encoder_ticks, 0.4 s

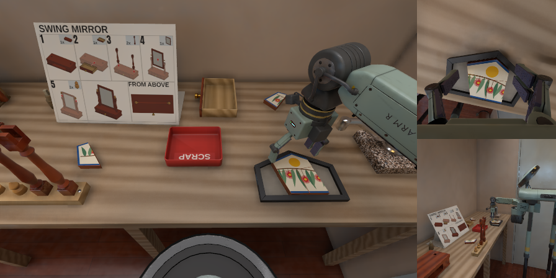R joints 97 103 -75 121 -71 96 9, 550 -222 58, 0 0 -100, 29 -96 0, 106. Torso joints 609. Base. Head 0 49. Camera 234 0 476, 66 0 -75, 0 -100 0
3154,3219,1192,3423,1239,3137,2156,106,609,0,0,2048,2047,2602

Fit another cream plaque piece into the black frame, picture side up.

3024,3230,1174,3345,1230,3139,2087,120,609,0,0,2048,2047,2602
